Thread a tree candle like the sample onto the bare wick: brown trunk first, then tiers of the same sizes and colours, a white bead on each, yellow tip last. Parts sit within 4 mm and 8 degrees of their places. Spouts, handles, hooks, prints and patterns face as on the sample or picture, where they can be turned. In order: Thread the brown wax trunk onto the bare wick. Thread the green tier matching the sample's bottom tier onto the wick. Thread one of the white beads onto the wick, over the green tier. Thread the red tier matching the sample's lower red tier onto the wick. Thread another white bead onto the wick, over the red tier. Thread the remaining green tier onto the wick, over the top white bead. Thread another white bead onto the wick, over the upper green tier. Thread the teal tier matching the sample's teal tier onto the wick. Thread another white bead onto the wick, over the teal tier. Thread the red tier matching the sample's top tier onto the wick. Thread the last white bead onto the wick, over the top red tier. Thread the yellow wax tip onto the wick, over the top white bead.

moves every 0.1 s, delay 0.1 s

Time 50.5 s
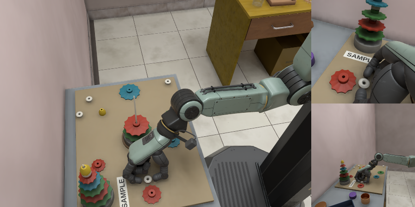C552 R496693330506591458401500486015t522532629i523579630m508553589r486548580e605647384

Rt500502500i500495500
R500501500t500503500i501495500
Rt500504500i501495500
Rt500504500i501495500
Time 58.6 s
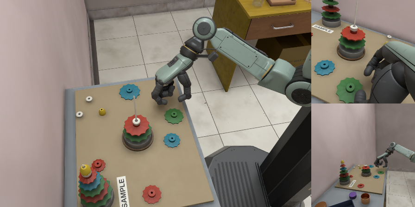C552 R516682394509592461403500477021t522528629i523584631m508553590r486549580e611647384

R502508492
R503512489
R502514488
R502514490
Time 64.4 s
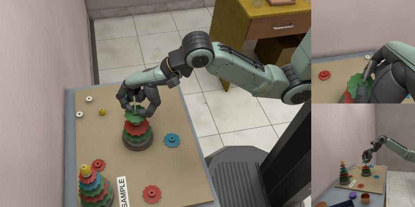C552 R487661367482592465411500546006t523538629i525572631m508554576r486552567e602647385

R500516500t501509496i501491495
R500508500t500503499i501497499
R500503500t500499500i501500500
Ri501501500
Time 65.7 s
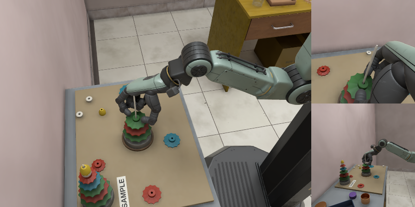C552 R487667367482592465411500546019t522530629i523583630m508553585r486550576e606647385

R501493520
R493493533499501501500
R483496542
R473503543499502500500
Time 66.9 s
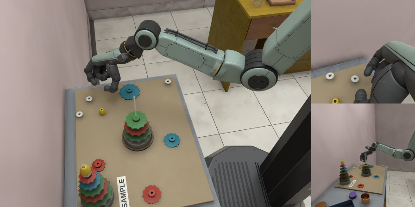C552 R452678407477590462416501554019t522530628i523583630m508552589r486548579e577642394

R483510510501502501500
R492505504
hold
hold
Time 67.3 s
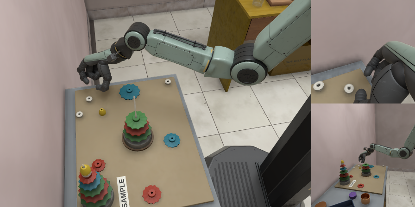C552 R446682412476590463417500555019t522530628i523583630m508552589r486548579e570639397

hold
R497505495
R494510491
R493514489
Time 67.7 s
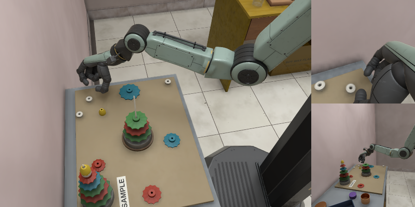C552 R445683410475590463417500556019t522530628i523583630m508552589r486548579e570639396

R492517488
R493517489
R495515492t500501500i500498500
R498512497t500505500i500495500
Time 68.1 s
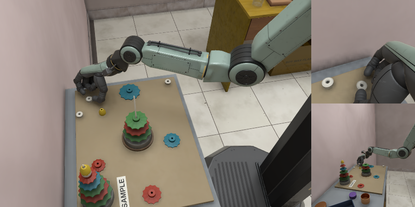C552 R442690405476590463417500555019t522530628i523583630m508552589r486548579e567638395

R500508499
R500504500i501495500
Ri501495500
R500501500i501495500
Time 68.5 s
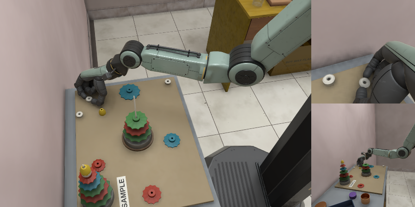C552 R441693405475590463417500556012t522534628i524577631m508552589r486548579e567638395

Rt500503500i500495500
Rt500502500i499500500
Rt501504499i501496498m500500499r500501499
Rt501509496i502491495m500500496r500500497
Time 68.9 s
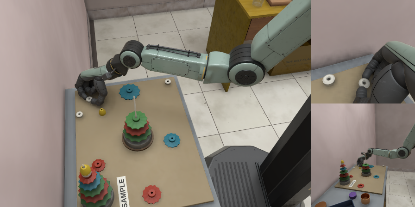C552 R442693405475590463417500556009t522535629i524574631m508552589r486548579e567638395

Rt501511495i502488494r500500496
Rt500506498i501493497m500500496
Rt500503499i501496498m500500496r500500497
R500499500m500500496r500500497
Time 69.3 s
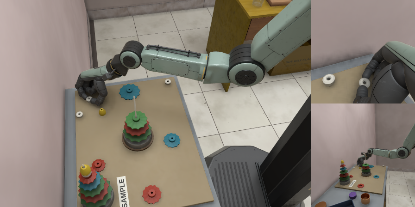C552 R441693405475590463417500556006t522537628i524573630m508552584r486548575e567638395

R501494499m500500496r500501497
R503487499m500500496r500501497
R509478497
R514470494m500501497r500501497
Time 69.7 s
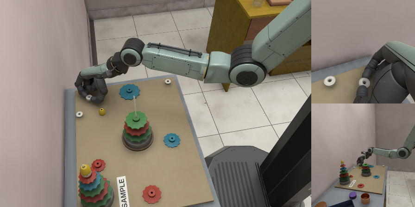C552 R443689405475590463417500556007t522537628i524573630m508552579r486549571e568638394

R519464490499499500500t501504498i501494497r500501497
R523461487t501505498i501493497m500501498
R526462485t501507497i501491496m500501499r500502498
R526462484500499500500t501508496i501490495
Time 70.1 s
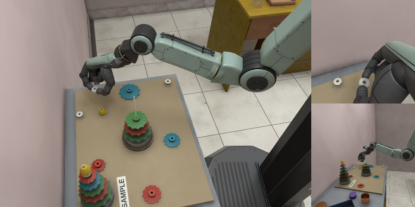C552 R452673400475589463417500555007t522537628i524573630m508553576r486550568e575641392

R527463483t501510496i502489495
R528464482t501511496i502488494
R529465481499498499500
R528465480t502513495i503486493
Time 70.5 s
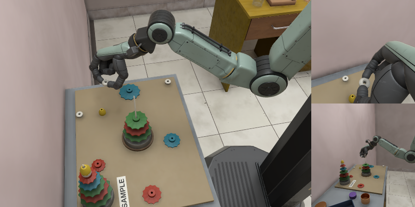C552 R464657393475589463416499555007t522538627i524572630m508554576r486552567e583644389

R528467478
R528468476500500499500
R528470473
R527474471499500499500
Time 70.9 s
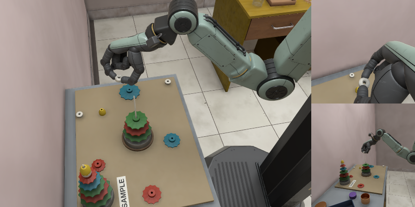C552 R477642383475590463416499555006t522538628i525572630m508554576r486552567e587645387

R522484469499501499500
R516494470
R510502476
R506507484500500499500
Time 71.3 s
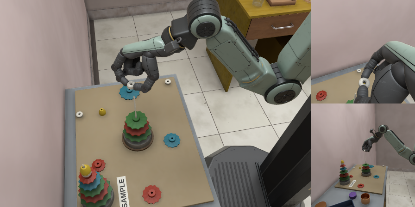C552 R486636370474589463417499556006t521538628i525572630m508554576r486552567e590645384

R503505492t503511496i501487494
R501501498499500500500t502507498i500492496m500500499
R500500500t502505499i500493497
hold
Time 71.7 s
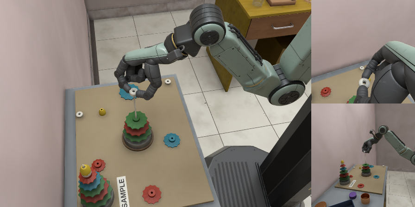C552 R487638367475589463417500556007t522537628i524572631m508554575r486552567e592646383

hold
R500503500m500500501
R500506500
R500508500
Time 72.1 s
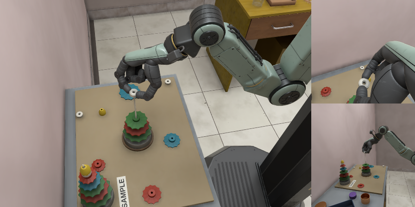C552 R487639367475589463417500556008t522537629i524572631m508554575r486552567e593646383

R500507500
R500506500
R500505500
R500503500
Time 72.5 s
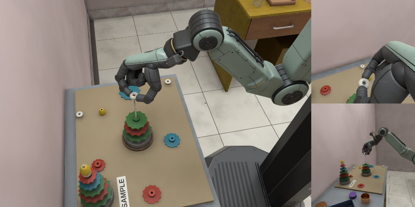C552 R487642367475589463417500556008t522537629i524572631m508554576r486552567e595646384

hold
hold
R500509500
R500520500
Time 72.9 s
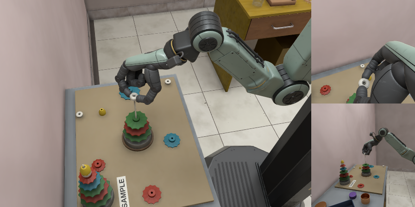C552 R487643367475589463417500556008t522537629i524572631m508554576r486552567e595646384

R500530500
R500535500
R501534500t501507497
R501529500t502509496i502491496
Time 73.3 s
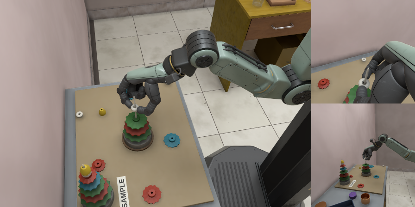C552 R487657367475589463417500556008t522537629i524572631m508554576r486552567e603647385

R500521500t502510496i502490495
R500514500t501506498i501494497
R500507500t500502499i500498499
R500503500t500499500i500501500
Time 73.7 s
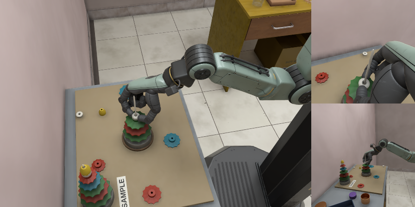C552 R487665367475589463417500556007t523537628i524572631m508554576r486552567e608647385

hold
Rt500498501
R500500500t500498500i500501500
R500498500t499496501i499503500
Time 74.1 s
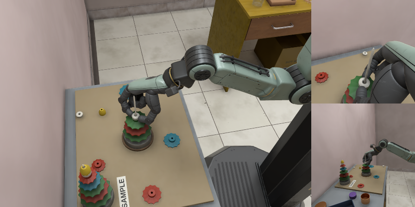C552 R487666367475589463417500556010t523535629i524574631m508554576r486552567e608647385

Rt500492502i499509500m500499504r500498503
Rt500493500i499510500m500500507r500497507
Rt500497499i499506499m500500507r500497508
Rt500501499m500500507r500499507
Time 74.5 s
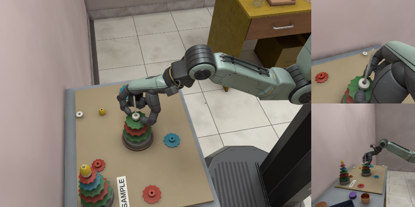C552 R487665367475589463417500556022t522527629i523583631m508553581r486549572e608647385

R501499501500501500500m500499506r500500505
R505498505500502500500m500499505r500500504
R510496509501504500500
R515497510501509499500
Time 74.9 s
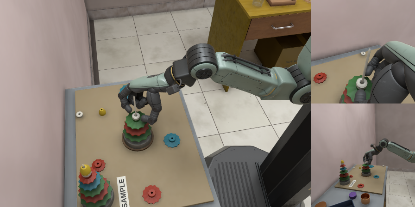C552 R488664368474589464419500558021t522529629i523584630m508552589r486549579e609647385

R519498508501513499500
R521500504501515499500
R521503500501516499500
R520507497501516498500
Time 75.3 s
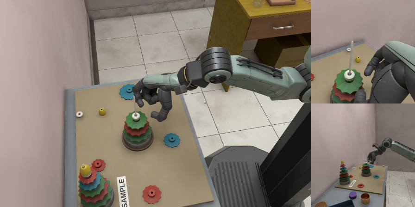C552 R496664371468590471432500573021t522529629i523584630m508552589r486549580e615647387

R519509495501516498500
R519511493501516498500
R520514492501516498500
R522517491501516497500
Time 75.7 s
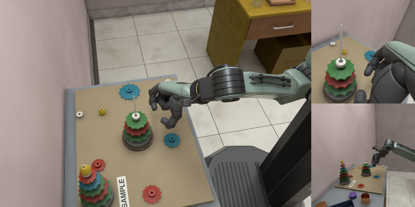C552 R505668370464591481453500588021t522529629i523584630m508552589r486549580e617647389

R524519491501516497500
R525522492501515497500
R525523493500514497500
R521520494500510498500
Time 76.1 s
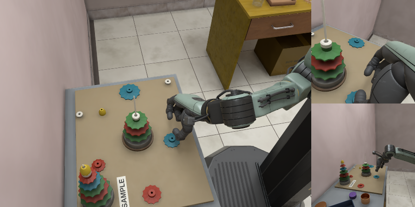C552 R516677366463592491475500597021t522529629i523584630m508552589r486549580e617647391

R515515496500505498500
R507508499500502499500
hold
hold
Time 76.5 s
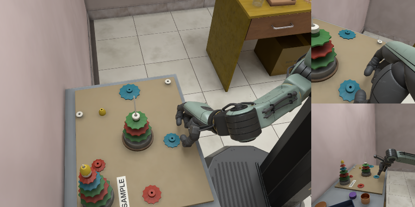C552 R521682365463593494483499598021t522529629i523584630m508552589r486549580e617646392

R496504499500500499500
R493509498
R490512497
R489514498
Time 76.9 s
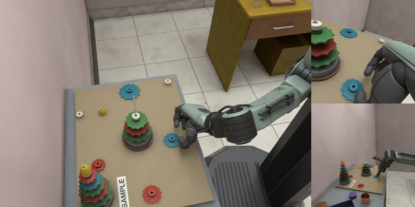C552 R519684365464593494483500598021t522529629i523584630m508552589r486549580e616647391

R490515498
R493514499t500502500i500499501
R496510499t500505500i501495501
R499507500
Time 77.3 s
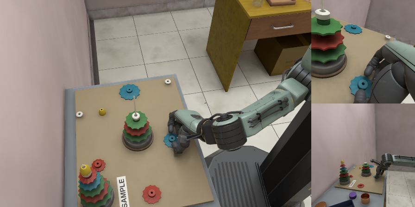C552 R515691364464593494483500599019t522530629i523583631m508552589r486549580e614647389

R500503500i501494500
Rt500502500i500494500
Ri500495500
Rt500502500i501495500
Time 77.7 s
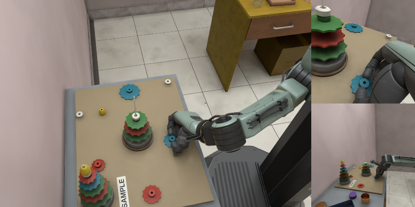C552 R515692364464593494483500598011t522534629i524576631m508552589r486549580e613647389

Rt500503500i501495500
Rt500504500i500500499
Rt500499500i500499499
Rt500504498i501494497m500500499r500500499
Rt501509496i502488495m500500496r500500496
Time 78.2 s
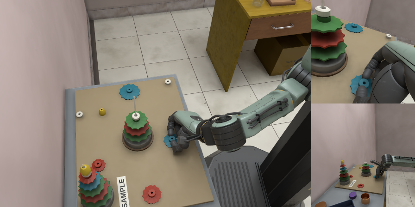C552 R515692364464593494483500598008t523537629i524574631m508552589r486549580e614647389

Rt501513495i503485493
Rt501513495m500500496r500500496
Rt501514494i502485492m500500496r500500497
R499500500m500500496r500500497
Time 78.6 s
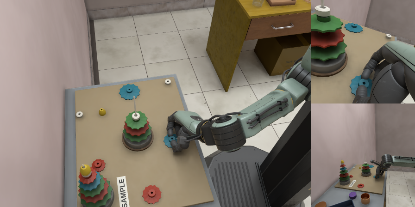C552 R515692364464593494483500598006t523537628i526572631m508552585r486549575e614647389

R499494500m500500496r500501497
R499485500500499500500
R496473501500495500500t500510496i502489495m500500496r500501497
R494463502500492500500t499506498i501493497r500501497
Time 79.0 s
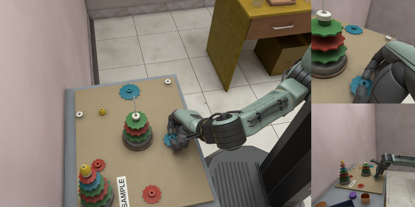C552 R514689364464593494482500598006t523537628i524572631m508553580r486549572e613647389

R491456502500490500500t499507497i501492496m500501497r500501497
R488452502500488500500r500501498
R487450503500487500500t500508496i502491495m500501499r500501499
R486451503500486500500t500510496i502489494
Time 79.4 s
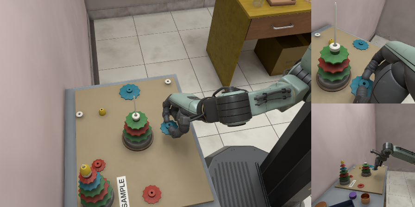C552 R511670365466593488467500594007t523537629i524572631m508553576r486551568e612647388

R484452503500485500500t501511495i503488493
R482452503500484501500t501513494i503487492
R480456503500483501500t501512495i502487493
R477461503500483500500t501510496i501489495r500501499
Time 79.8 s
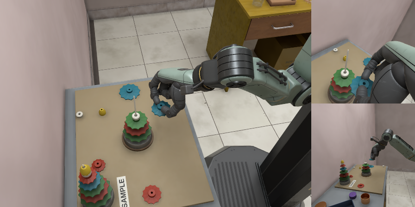C552 R504648366469593480446500584006t523537629i525571631m508554576r486551568e604647383

R471473504500485500500t500509496i501491495
R468486503500487501500t500507497i501492496
R472497502500491501500t501509496i502491495
R480503502500495501500t501510495i502490494
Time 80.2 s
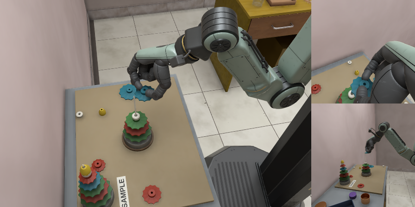C552 R492635367475593473427501569007t522537629i524571631m508554576r486552567e589645380

R491503501t501512495i502489494
Rt501513494i502487493
Rt501512494i502488493
Rt501507497i502492496
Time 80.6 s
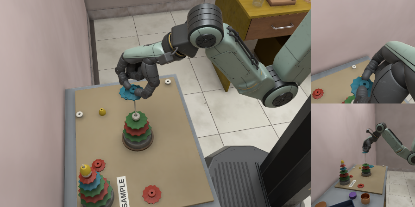C552 R486636367476593472424500565007t522537629i524571631m508554576r486552567e586644380

R500501499i501494497
R499504499
R499507499t500506497
R500508499
